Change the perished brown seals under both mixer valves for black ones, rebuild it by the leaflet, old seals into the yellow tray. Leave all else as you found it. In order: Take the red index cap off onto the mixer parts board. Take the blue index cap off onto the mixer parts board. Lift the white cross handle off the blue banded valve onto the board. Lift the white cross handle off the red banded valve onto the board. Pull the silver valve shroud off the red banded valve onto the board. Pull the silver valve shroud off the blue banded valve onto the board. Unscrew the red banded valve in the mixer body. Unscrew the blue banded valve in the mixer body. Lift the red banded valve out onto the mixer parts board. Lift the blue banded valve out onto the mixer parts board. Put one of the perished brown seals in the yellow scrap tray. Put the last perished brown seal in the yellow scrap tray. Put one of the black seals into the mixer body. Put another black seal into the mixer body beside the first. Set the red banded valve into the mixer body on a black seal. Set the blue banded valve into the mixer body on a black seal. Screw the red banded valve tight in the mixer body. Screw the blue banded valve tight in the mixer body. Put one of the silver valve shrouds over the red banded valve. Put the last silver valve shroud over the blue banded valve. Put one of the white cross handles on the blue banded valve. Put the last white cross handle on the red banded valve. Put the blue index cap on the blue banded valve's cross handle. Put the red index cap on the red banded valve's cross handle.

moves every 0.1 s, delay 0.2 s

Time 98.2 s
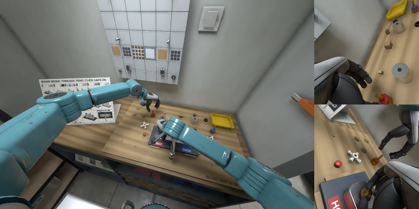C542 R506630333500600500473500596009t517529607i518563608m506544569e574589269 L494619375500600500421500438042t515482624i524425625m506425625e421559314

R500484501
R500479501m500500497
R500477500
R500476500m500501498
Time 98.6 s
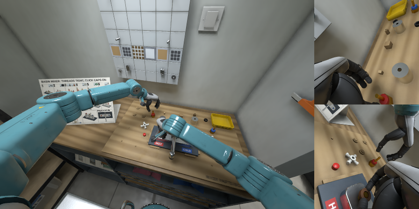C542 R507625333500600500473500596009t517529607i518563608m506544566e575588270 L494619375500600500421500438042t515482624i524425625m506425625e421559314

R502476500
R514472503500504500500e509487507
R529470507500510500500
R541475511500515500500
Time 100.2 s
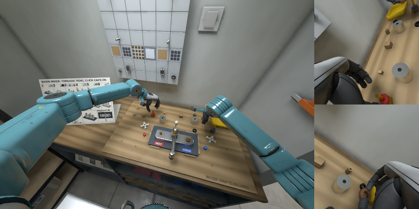C542 R572617349499600499551501586009t517529607i518563609m506545563e596581265 L494619375500600500421500438042t515482624i524425625m506425625e421559314

R552514513501519499500
R553514513501519500500
R551513513500518500500
R543511511500515499500
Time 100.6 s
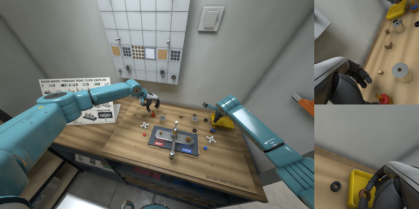C542 R592622354500600500571500571009t517529607i518563609m506545563e597579266 L494619375500600500421500438042t515482624i524425625m506425625e421559314

R532508508501512499500
R517504505
R505501502
hold
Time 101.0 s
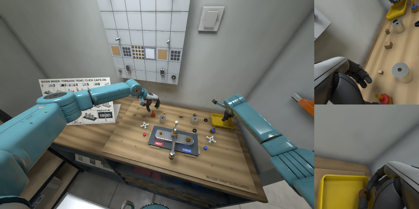C542 R611627358499600500586501552009t517529607i518563609m506545563e594575271 L494619375500600500421500438042t515482624i524425625m506425625e421559314

hold
R500507503
R500515505
R499520504
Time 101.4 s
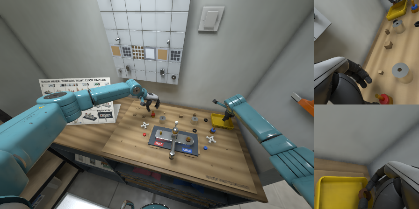C542 R612628359500600500586500552009t517529607i518563609m506545563e593574272 L494619375500600500421500438042t515482624i524425625m506425625e421559314

R499521501
R500518500
R500514500t500503499i500494497m500500499
R500507500t500501499i500498499m500500499
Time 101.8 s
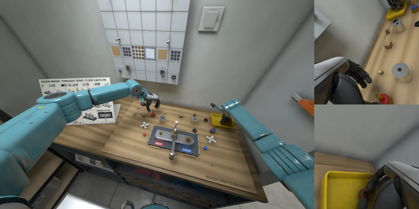C542 R612636360500600500586500552009t517529607i518563609m506545563e589575274 L494619375500600500421500438042t515482624i524425625m506425625e421559314

Rt500499500i500501500m500500501
R500501500t500498500m500500501
Rt500497500i500502500
Rt500497500i500502500
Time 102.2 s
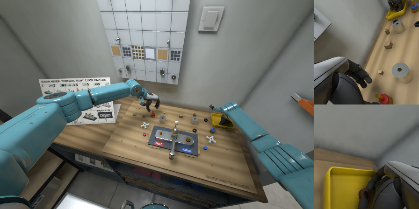C542 R612639360500600500586500552011t517529607i518564609m506545563e587575275 L494619375500600500421500438042t515482624i524425625m506425625e421559314

R500498500t499494500i499507500m500500501
R500491500t499496499i499506499m500499505
R500483500t499498499m500500506
R500477500m500500506
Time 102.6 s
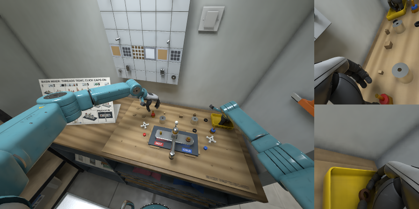C542 R612638360500600500586500552018t517524607i517568609m506545564e587575275 L494619375500600500421500438042t515482624i524425625m506425625e421559314

R499476499500499500500t500501500m500500506
R489480495500492500500
R479485489499486500500e522507481
R473488485499483500500
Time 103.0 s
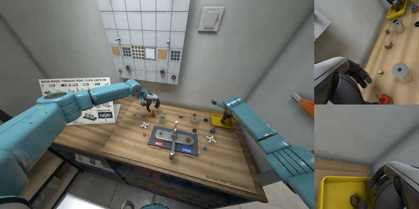C542 R611629360500600501584500554019t516523606i517571608m506544572e591574273 L494619375500600500421500438042t515482624i524425625m506425625e421559314

R472490485499482500500m500500501
R472492485500481501500
R472493485500481501500t500499500
R473495485499482501500
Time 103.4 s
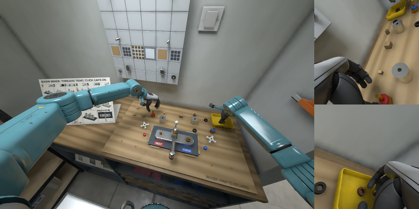C542 R600623354501600500568499573019t517523606i517571608m506544574e600578265 L494619375500600500421500438042t515482624i524425625m506425625e421559314

R473497486499482500500
R472497486500482500500
R472497486500482501500i500501500
R473497486499482501500
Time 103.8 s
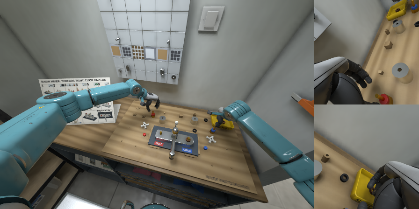C542 R588621347501600500546500589020t517522606i517571608m506544574e605580258 L494619375500600500421500438042t515482624i524425625m506425625e421559314

R473498485499482500500
R473498485500482500500
R473497486500482501500t500499500e506497495
R473497486500482501500
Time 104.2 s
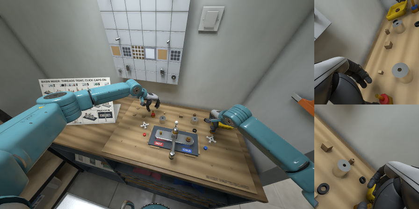C542 R576620341501600500521500598020t517522606i517572608m506544574e607581254 L494619375500600500421500438042t515482624i524425625m506425625e421559314

R473497486500482500500
R472498485499482500500
R472497486499482501500i500501500
R473497486500482501500
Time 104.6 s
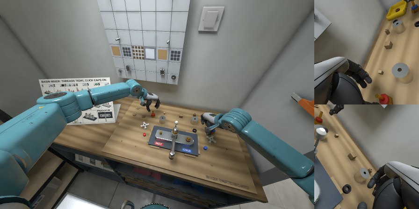C542 R564619335501600500494500600021t517522606i517572608m506544574e609581252 L494619375500600500421500438042t515482624i524425625m506425625e421559314

R473497486500482500500
R473497486500482500500
R473497486500482500500t500499500
R477501488500485501500
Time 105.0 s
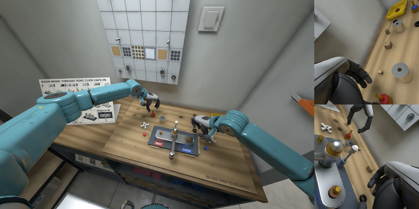C542 R552618329500600500467500595022t517522606i517573608m506544574e609581253 L494619375500600500421500438042t515482624i524425625m506425625e421559314

R483506491499489501500
R491506495499494500500
hold
hold
